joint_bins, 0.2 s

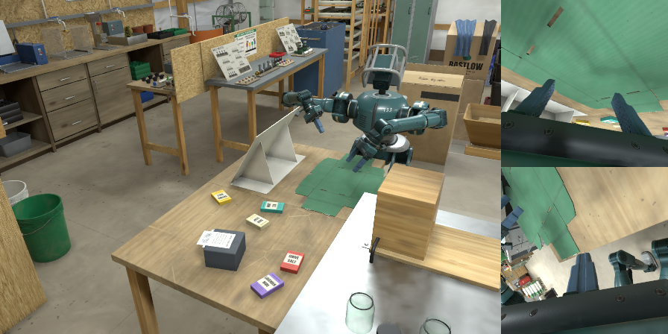R joints 111 79 -85 123 -58 67 -110, 387 -205 903, 28 63 -73, -29 -67 -69, 0. L joints 113 22 -108 65 -57 57 -17, 636 47 875, 33 -48 -81, 81 58 -1, 89. Torso joints 148. Base. Camera 2199 507 1696, -75 -48 -46, -52 85 -4

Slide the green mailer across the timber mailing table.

128 128 128 128 128 128 128 1 113 116 132 99 131 130 112 112 128 128 128 128
